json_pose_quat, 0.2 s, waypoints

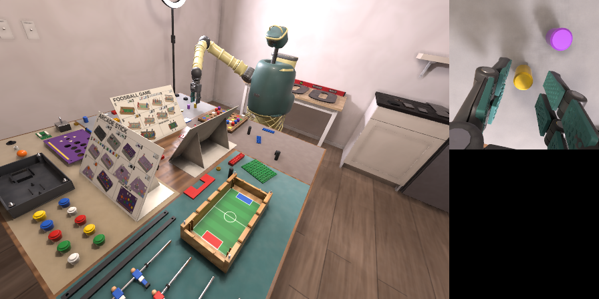R 693 -287 66, 0 1 -100, 26 -97 -1, 42. Base. Camera 1702 946 667, -64 -52 -56, -69 71 13
{"arm": {"position": [0.693, -0.287, 0.066], "rotation": [0.004, -0.991, -0.130, -0.002], "gripper": 0.042}, "base": [0.000, 0.000, 0.000]}

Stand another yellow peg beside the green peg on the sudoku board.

{"arm": {"position": [0.693, -0.287, 0.039], "rotation": [0.004, -0.992, -0.128, -0.005]}}
